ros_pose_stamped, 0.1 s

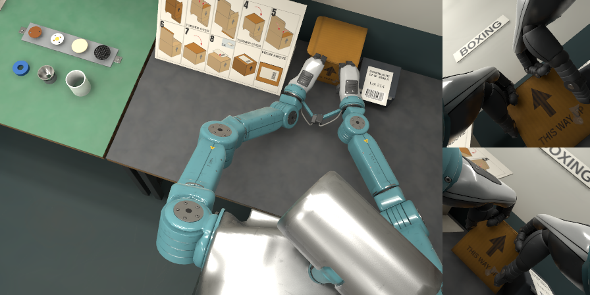R 670 4 921, 68 15 -72, 70 16 70, 34, tips 15 -17 121, 19 30 88, 5 33 85. L 688 71 928, 86 -17 -48, -46 10 -88, 13, tips -18 1 118, 21 -27 85, 8 -27 67. Base. Camera -48 136 2102, 30 10 -95, 32 -95 0
right_pose: {position: {x: 0.6699, y: 0.0044, z: 0.9206}, orientation: {x: 0.576, y: 0.726, z: 0.293, w: 0.236}}
right_gripper: {position: 0.0337}
right_thumb: {thumb_x: 0.0152, thumb_y: -0.0169, thumb_z: 0.1212}
right_index: {index_x: 0.0193, index_y: 0.0304, index_z: 0.0877}
right_middle: {middle_x: 0.0054, middle_y: 0.0332, middle_z: 0.0852}
left_pose: {position: {x: 0.6876, y: 0.0711, z: 0.9282}, orientation: {x: -0.541, y: 0.667, z: -0.395, w: 0.326}}
left_gripper: {position: 0.0131}
left_thumb: {thumb_x: -0.0184, thumb_y: 0.0011, thumb_z: 0.1178}
left_index: {index_x: 0.0210, index_y: -0.0267, index_z: 0.0845}
left_middle: {middle_x: 0.0082, middle_y: -0.0272, middle_z: 0.0674}
base: {forward: 0.0000, left: 0.0000, turn_left: 0.000}

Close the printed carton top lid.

right_pose: {position: {x: 0.6786, y: 0.0015, z: 0.9117}, orientation: {x: 0.579, y: 0.729, z: 0.287, w: 0.227}}
right_gripper: {position: 0.0363}
right_thumb: {thumb_x: 0.0160, thumb_y: -0.0168, thumb_z: 0.1213}
right_index: {index_x: 0.0192, index_y: 0.0304, index_z: 0.0876}
right_middle: {middle_x: 0.0044, middle_y: 0.0392, middle_z: 0.0932}
left_pose: {position: {x: 0.6961, y: 0.0712, z: 0.9207}, orientation: {x: -0.543, y: 0.669, z: -0.395, w: 0.319}}
left_gripper: {position: 0.0000}
left_thumb: {thumb_x: -0.0148, thumb_y: -0.0079, thumb_z: 0.1207}
left_index: {index_x: 0.0207, index_y: -0.0275, index_z: 0.0861}
left_middle: {middle_x: 0.0092, middle_y: -0.0247, middle_z: 0.0686}
base: {forward: 0.0001, left: 0.0000, turn_left: 0.000}
